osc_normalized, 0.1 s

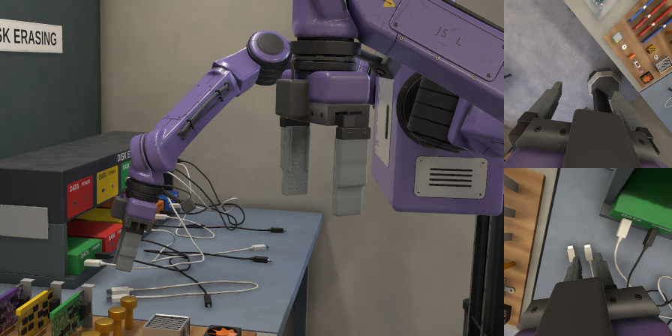R 593 20 921, 25 10 -96, 37 -93 0, 28. L 256 523 1161, 0 0 -100, 48 -88 0, 94. Base. Camera 281 1201 1292, 7 -99 -16, -100 -7 2

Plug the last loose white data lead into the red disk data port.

[-0.006, 0.000, -0.075, -0.001, -0.013, -0.012, 0.41, 0.000, 0.000, 0.000, 0.000, 0.000, 0.000, -1.00, 0.000, 0.000, 0.000]
